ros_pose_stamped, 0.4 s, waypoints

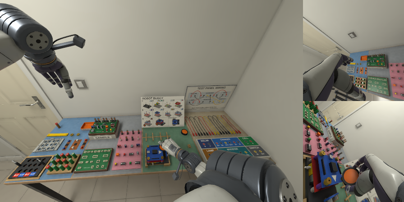R 379 -352 139, 57 -20 -80, 81 30 50, 36, tips 15 11 124, 15 80 125, 6 45 63, -10 42 56, -22 41 51. L 613 -8 589, 0 0 -100, -100 0 0, 96, tips 15 12 123, 21 -106 124, 4 -106 125, -13 -107 122, -28 -104 102. Base. Camera 120 -54 785, 65 -50 -57, -61 -80 0
right_pose: {position: {x: 0.3791, y: -0.3517, z: 0.1386}, orientation: {x: 0.584, y: 0.748, z: 0.100, w: 0.300}}
right_gripper: {position: 0.0364}
right_thumb: {thumb_x: 0.0147, thumb_y: 0.0107, thumb_z: 0.1243}
right_index: {index_x: 0.0149, index_y: 0.0795, index_z: 0.1252}
right_middle: {middle_x: 0.0063, middle_y: 0.0447, middle_z: 0.0630}
right_ring: {ring_x: -0.0101, ring_y: 0.0425, ring_z: 0.0560}
right_little: {little_x: -0.0218, little_y: 0.0414, little_z: 0.0512}
left_pose: {position: {x: 0.6134, y: -0.0079, z: 0.5892}, orientation: {x: 0.707, y: -0.707, z: 0.000, w: 0.000}}
left_gripper: {position: 0.0960}
left_thumb: {thumb_x: 0.0151, thumb_y: 0.0120, thumb_z: 0.1231}
left_index: {index_x: 0.0211, index_y: -0.1057, index_z: 0.1242}
left_middle: {middle_x: 0.0040, middle_y: -0.1062, middle_z: 0.1253}
left_ring: {ring_x: -0.0125, ring_y: -0.1069, ring_z: 0.1215}
left_little: {little_x: -0.0281, little_y: -0.1044, little_z: 0.1022}
base: {forward: 0.0000, left: 0.0000, turn_left: 0.000}

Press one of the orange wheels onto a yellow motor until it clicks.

right_pose: {position: {x: 0.3481, y: -0.2596, z: 0.1333}, orientation: {x: 0.447, y: 0.788, z: 0.047, w: 0.421}}
right_gripper: {position: 0.0213}
right_thumb: {thumb_x: 0.0160, thumb_y: 0.0324, thumb_z: 0.1213}
right_index: {index_x: 0.0172, index_y: 0.0581, index_z: 0.1212}
right_middle: {middle_x: 0.0063, middle_y: 0.0448, middle_z: 0.0630}
right_ring: {ring_x: -0.0106, ring_y: 0.0421, ring_z: 0.0564}
right_little: {little_x: -0.0212, little_y: 0.0409, little_z: 0.0515}
left_pose: {position: {x: 0.6134, y: -0.0075, z: 0.5892}, orientation: {x: 0.707, y: -0.707, z: 0.000, w: 0.001}}
base: {forward: 0.0001, left: 0.0000, turn_left: 0.000}
